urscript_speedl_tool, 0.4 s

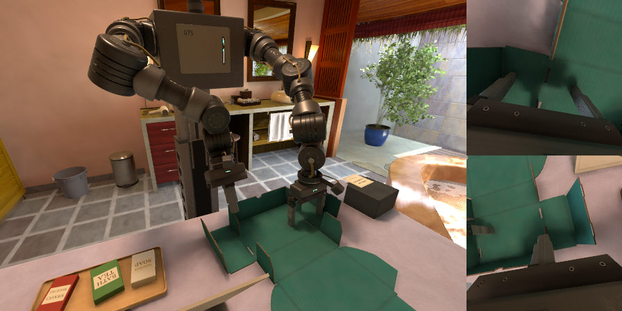R -2 369 487, 23 88 -41, -89 2 -46, 0. L 226 440 536, 3 100 -5, -88 0 -47, 110. Base. Camera 455, 0 39 92, 100 1 0

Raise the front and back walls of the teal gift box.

speedl(in_tool([0.021, 0.001, 0.025, -0.02, 0.05, -0.03]), a=5) # right
rq_move(254) # right
speedl(in_tool([-0.009, 0.000, -0.004, 0.01, 0.69, 0.00]), a=5) # left
rq_move(0) # left
set_base([0.000, 0.000, 0.002])
